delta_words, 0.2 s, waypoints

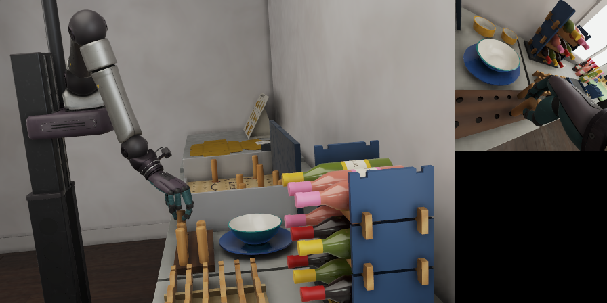R -167 428 1304, 9 99 -5, 84 -10 -53, 18, tips 15 28 124, 24 62 126, 6 62 125, -10 40 61, -21 40 55. Base. Camera 556, -2 19 98, 100 8 0

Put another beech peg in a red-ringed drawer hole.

R right 2 up 55 away 11 ccw 1 close 15t501510497i499495499m500495498r500501497l500500499 B500500500
